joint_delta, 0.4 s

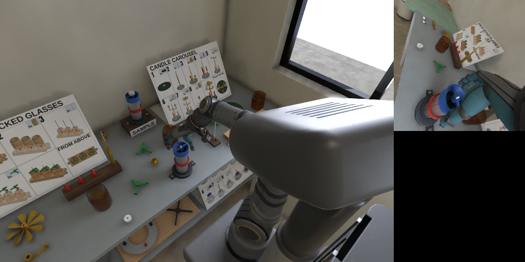R joints -18 -8 -32 119 34 52 -76, 417 0 144, -1 0 -100, 72 69 -1, 75, tips 12 -5 104, 18 83 105, 3 83 105. Torso joints 455. Base. Camera -68 330 816, 54 -46 -71, -64 -77 0

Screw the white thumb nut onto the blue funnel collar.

R466487541451482575506470t500516500i500483500m500483500 B500500500
